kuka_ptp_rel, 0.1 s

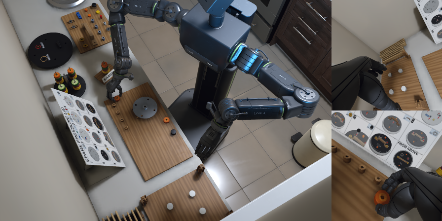R joints 56 76 -93 120 20 -42 99, 448 -288 32, 7 27 -96, 96 -27 0, 30, tips 12 18 104, 20 60 105, 5 61 105, -8 33 55, -18 33 50. L joints 138 70 -126 123 79 -67 54, 482 278 316, 0 0 -100, -100 0 0, 81, tips 13 10 103, 18 -89 104, 3 -90 105, -11 -90 102, -24 -88 86. Torso joints 739. Base. Camera 969 443 1515, -37 -28 -88, -63 77 2

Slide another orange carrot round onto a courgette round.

R: GRIP(28.9)
R: SET_thumb({thumb_x -1.0, thumb_y -2.9, thumb_z 0.0})
R: SET_index({index_x 1.0, index_y -3.8, index_z 0.0})
R: SET_middle({middle_x 0.0, middle_y -3.1, middle_z 0.1})
R: SET_little({little_x 1.0, little_y 0.0, little_z 1.0})
